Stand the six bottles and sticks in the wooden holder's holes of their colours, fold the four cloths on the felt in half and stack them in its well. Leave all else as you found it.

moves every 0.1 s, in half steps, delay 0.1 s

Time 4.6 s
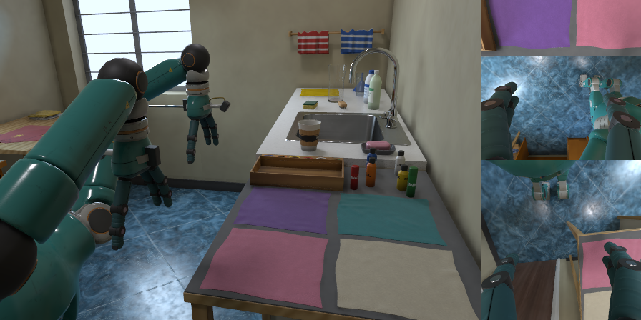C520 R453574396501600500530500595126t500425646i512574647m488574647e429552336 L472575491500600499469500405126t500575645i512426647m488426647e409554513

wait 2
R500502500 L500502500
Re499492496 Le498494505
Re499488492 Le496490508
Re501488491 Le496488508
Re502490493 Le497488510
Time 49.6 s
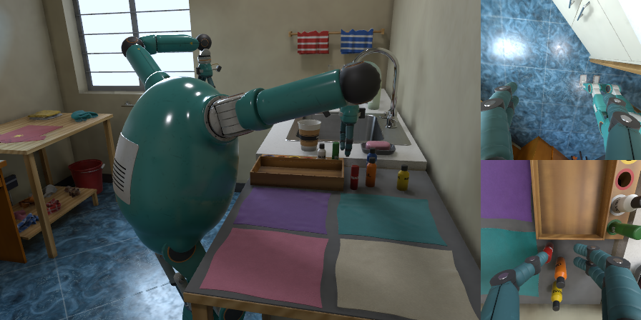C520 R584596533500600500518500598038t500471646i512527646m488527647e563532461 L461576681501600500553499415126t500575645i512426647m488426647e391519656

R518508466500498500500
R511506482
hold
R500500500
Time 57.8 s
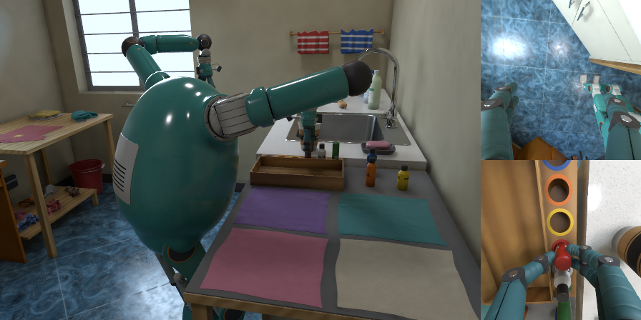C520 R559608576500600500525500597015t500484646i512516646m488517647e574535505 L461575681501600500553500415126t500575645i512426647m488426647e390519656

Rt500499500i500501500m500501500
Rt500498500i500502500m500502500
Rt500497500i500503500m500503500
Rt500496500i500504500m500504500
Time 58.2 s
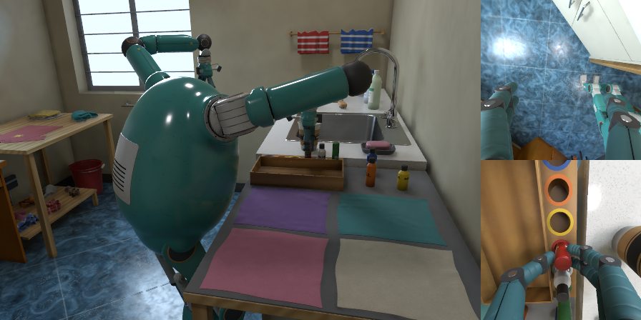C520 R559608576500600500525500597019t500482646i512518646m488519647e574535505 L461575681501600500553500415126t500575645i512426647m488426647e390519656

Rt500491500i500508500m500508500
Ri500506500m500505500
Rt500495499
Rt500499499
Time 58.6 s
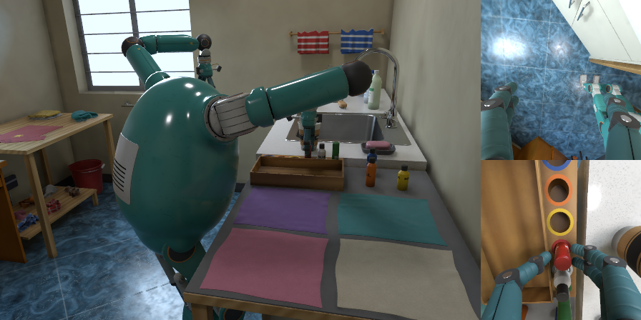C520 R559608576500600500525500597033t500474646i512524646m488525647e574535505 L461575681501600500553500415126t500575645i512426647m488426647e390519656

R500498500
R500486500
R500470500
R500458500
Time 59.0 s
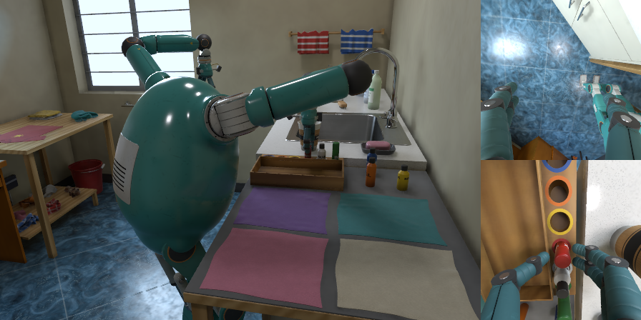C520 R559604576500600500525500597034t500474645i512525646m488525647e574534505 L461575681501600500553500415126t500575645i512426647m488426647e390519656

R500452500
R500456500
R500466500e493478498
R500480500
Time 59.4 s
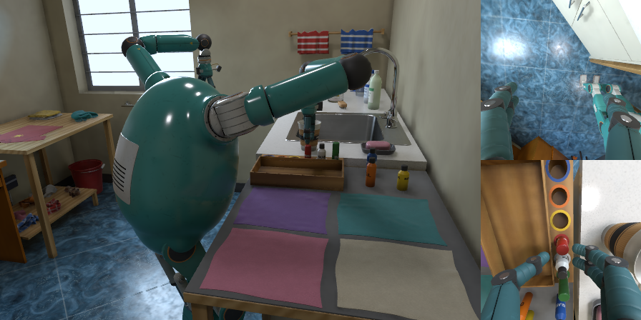C520 R559595576500600500525500597034t500474645i512525646m488525647e573529504 L461575681501600500553500415126t500575645i512426647m488426647e390519656

hold
hold
hold
R509498490t500493500i500507500m500507500
R520496478
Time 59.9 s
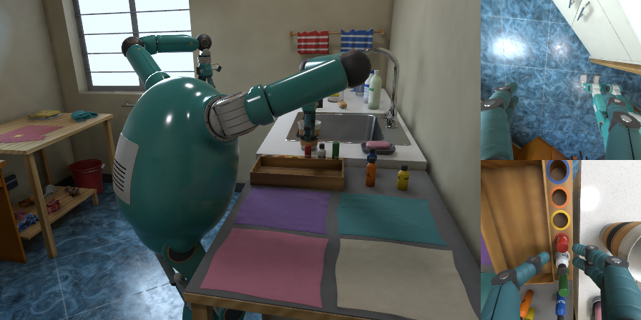C520 R560594575500600500525500597037t500473645i512526646m488526647e573528502 L461575681501600500553499415126t500575645i512426647m488426647e390519656

R528494469
R532494464m500502500
R537494460
R542494456
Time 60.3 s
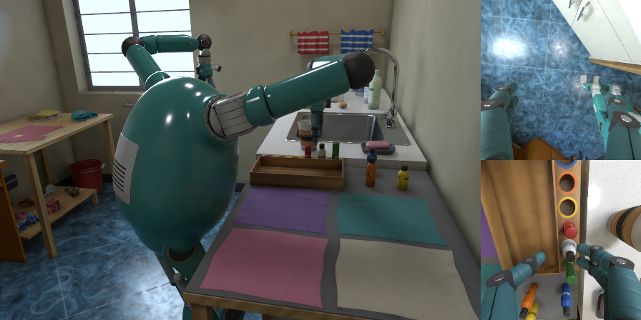C520 R567593568500600500525500597047t500467645i512532646m488532647e573529494 L461575681501600500553499415126t500575645i512426647m488426647e390519656

R549494451
R552494448
R556496447e489498451
R560498448
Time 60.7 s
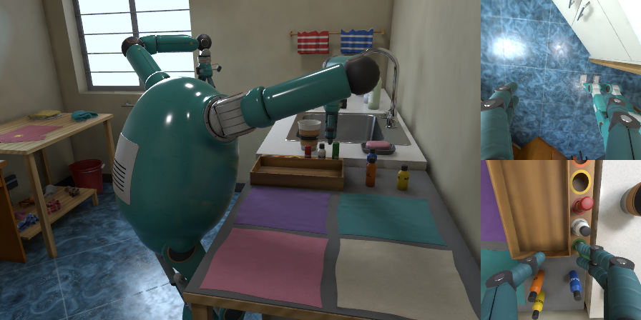C520 R578592556500600500525500597048t500467645i512532646m488532647e571530482 L461575681501600500553499415126t500575645i512426647m488426647e390519656

R562498447
R564502446
R566502446
R567502448
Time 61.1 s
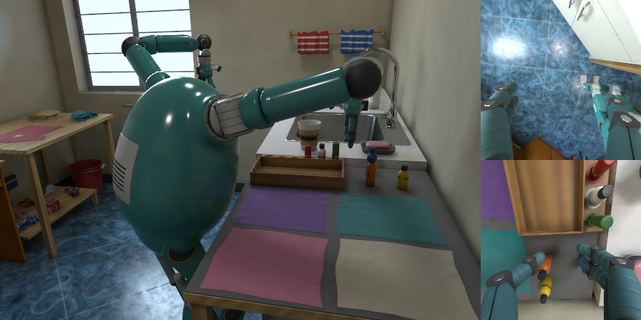C520 R592592544500600500525500597048t500467645i512532646m488532647e569532474 L461575681501600500553499415126t500575645i512426647m488426647e390519656

R567502449
R566504452e495502485
R565504456
R563506461
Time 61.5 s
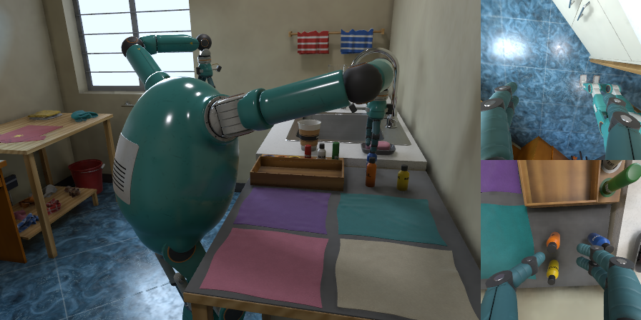C520 R607592533499600500525500597048t500467645i512532646m488532647e568533470 L461575681501600500553500415126t500575645i512426647m488426647e390519656

R557510463
R554512467
R550514472
R543514477
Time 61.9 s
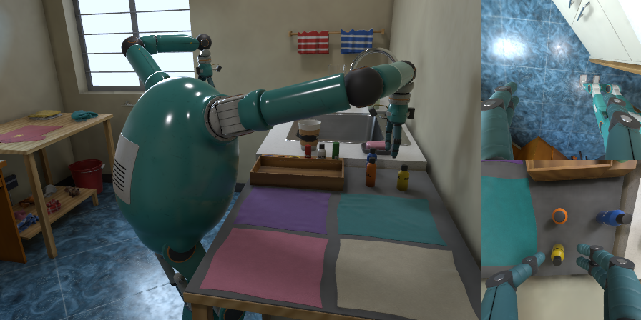C520 R618595526499600500525500597048t500467645i512532646m488532647e569536471 L461575681501600500553500415126t500575645i512426647m488426647e390519656

R536512481
R529508486
R516504492
hold
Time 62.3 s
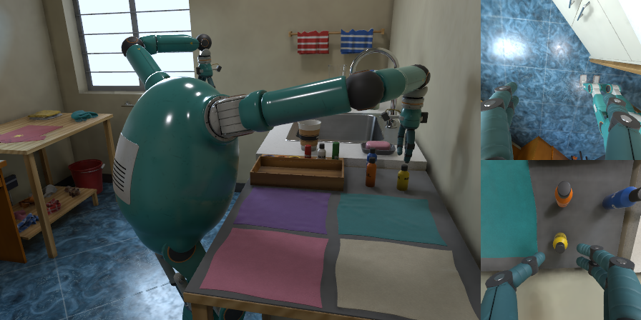C520 R625597523499600500525500597048t500467645i512532646m488532647e570537473 L461575681501600500553500415126t500575645i512426647m488426647e390519656

R500500500
hold
R499502498
R497508499
R497516499
R497524499
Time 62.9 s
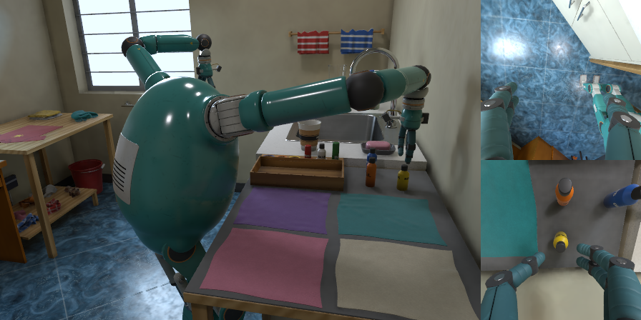C520 R624598522500600500525500597048t500467645i512532646m488532647e570538472 L461575681501600500553500415126t500575645i512426647m488426647e390519656

R499530498
R499534498e499504498
R500536500
R500534500
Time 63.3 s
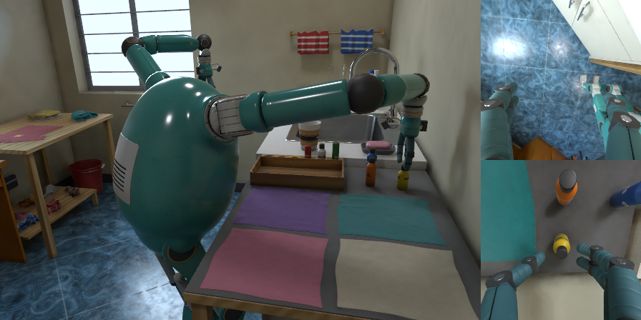C520 R624605522500600500525500597048t500467645i512532646m488532647e570540472 L461575681501600500553500415126t500575645i512426647m488426647e390519656

R499534498
R500526500
R500520500
R498512501
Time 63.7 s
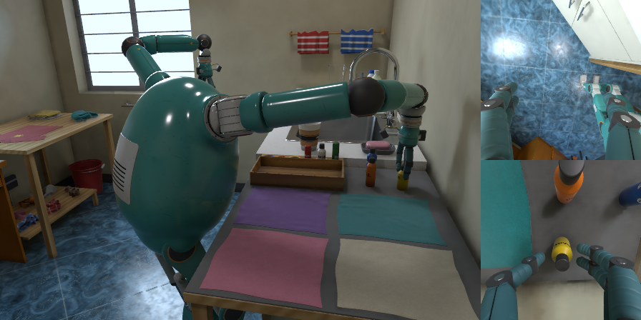C520 R624611522500600500525500597048t500467645i512532646m488532647e571542472 L461575681501600500553500415126t500575645i512426647m488426647e390519656

hold
hold
Rt500504500i500496500m500495500
Rt500505500i500495500
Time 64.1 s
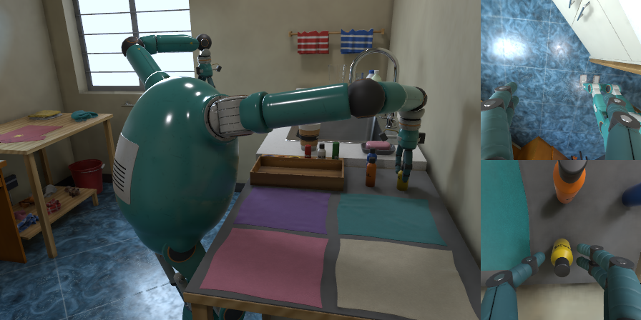C520 R624612522500600500525500597046t500468645i512531646m488531647e571542472 L461575681501600500553500415126t500575645i512426647m488426647e390519656

Rm500495500
Rt500505500i500495500m500495500
Rt500505500i500495500m500495500
Rt500505500i500495500m500495500
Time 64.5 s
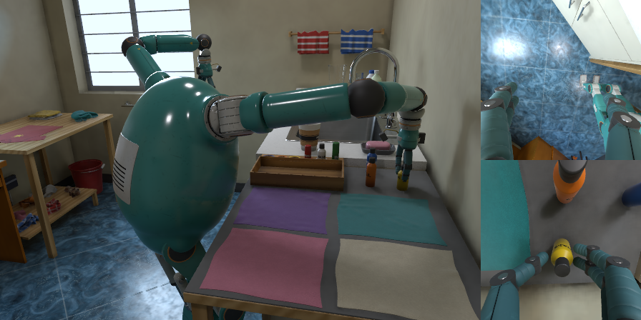C520 R624612522500600500525500597034t500474645i512525646m488524647e571542472 L461575681501600500553500415126t500575645i512426647m488426647e390519656

Rt500505500i500495500m500494500
Rt500505500i500495500m500495500
Rt500499500i500495500m500499500
Rt500499500i500499500
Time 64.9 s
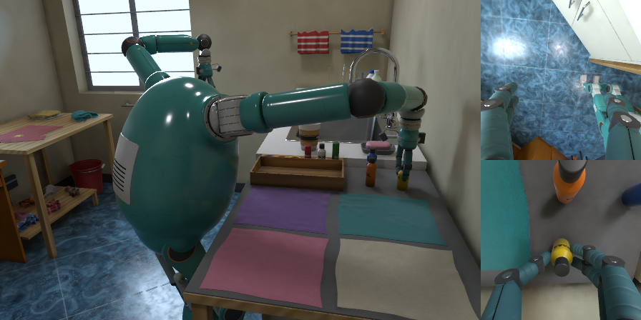C520 R624612522500600500525500597027t500477646i512521647m488521647e571542472 L461575681501600500553500415126t500575645i512426647m488426647e390519656

Rt500505498i500498499m500495498
Rt500511497i500496499m500493498
Rt500510497m500493498
Ri500495499
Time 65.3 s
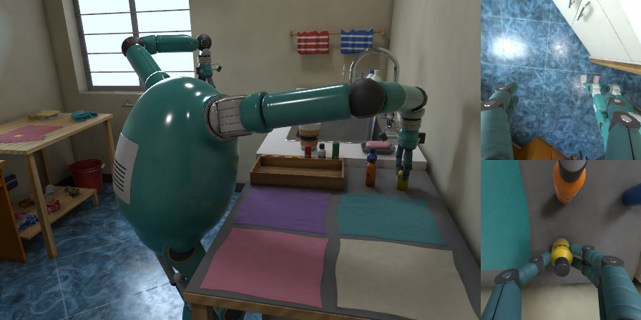C520 R624612522500600500525500597025t500478645i512520647m488521647e571542472 L461575681501600500553500415126t500575645i512426647m488426647e390519656

Ri500495498m500492498
hold
hold
R500488500
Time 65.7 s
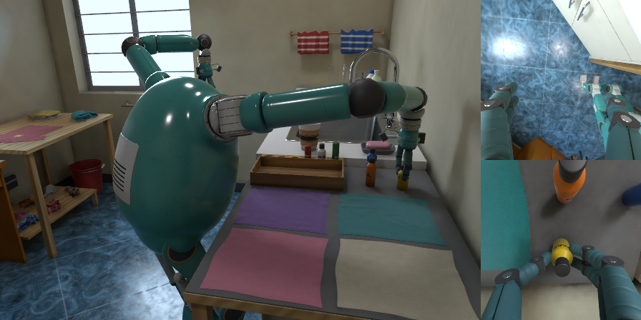C520 R624612522500600500525500597025t500478645i512520646m488520647e571542472 L461575681501600500553500415126t500575645i512426647m488426647e390519656

R500476500
R502468499i500495499
R500466500
R500464500t500508498
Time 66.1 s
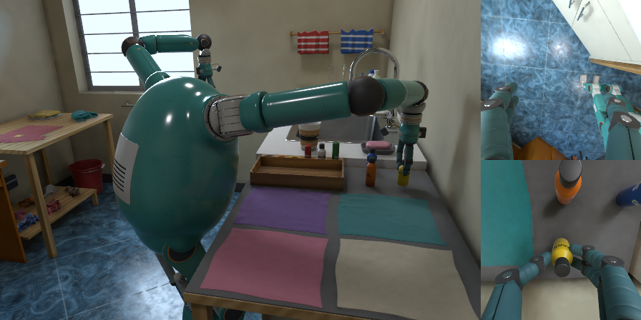C520 R624606522500600500525500597025t500478645i512520646m488520647e571540472 L461575681501600500553500415126t500575645i512426647m488426647e390519656

R501462502t500510497i500493498m500491497
R499462509m500490497
R495464516
R491462530
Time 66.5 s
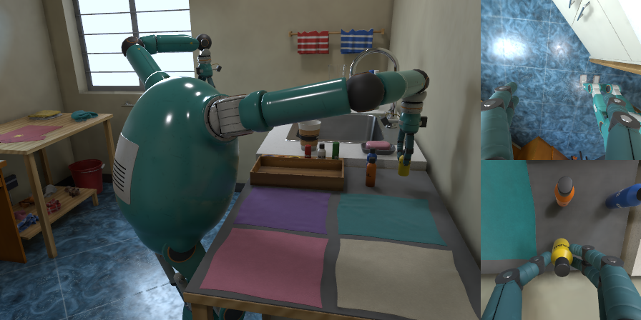C520 R624598524500600500525500597024t500479645i512520646m488520647e570538473 L461575681501600500553500415126t500575645i512426647m488426647e390519656

R488462544e502480525
R482464553
R476470555
R468476547
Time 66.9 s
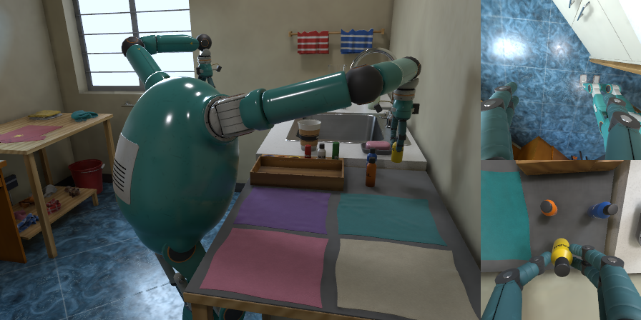C520 R620590535500600500525500597024t500479645i512520646m488520647e571534479 L461575681501600500553500415126t500575645i512426647m488426647e390519656

R461482539
R453486535
R444488534
R436492530
